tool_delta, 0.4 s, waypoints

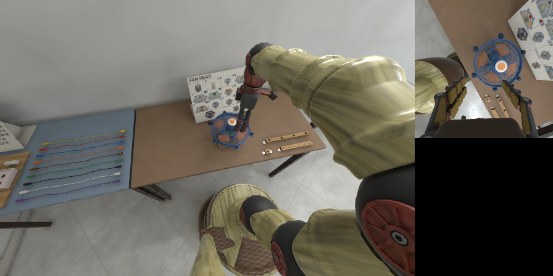R 152 498 397, 0 100 1, 20 -1 98, 90. Base. Camera 792, 0 86 52, 100 0 0

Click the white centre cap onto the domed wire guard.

R494488497501500500500
